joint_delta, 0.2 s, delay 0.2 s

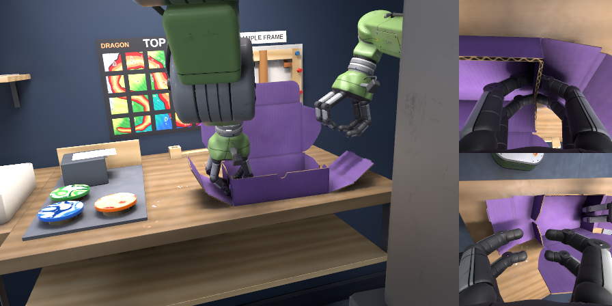R joints 8 8 47 44 68 -127 -50, 562 -172 128, 0 39 -92, -2 92 39, 31, tips 18 -25 134, 18 22 128, -18 21 128, -18 -21 127. L joints -13 -1 34 58 23 -90 -49, 561 102 22, 27 1 -96, -1 100 1, 0, tips 18 5 145, 18 -8 140, -18 -6 137, -18 7 139. Torso joints 816. Base. Camera -223 229 320, 95 -16 -26, -18 -98 -6

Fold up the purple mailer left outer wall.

R552528481468545490457514t500495498i500509502m500508503r500491503 L504515484481498515490500t500488495i500516491m500515493r500485493 B500500500
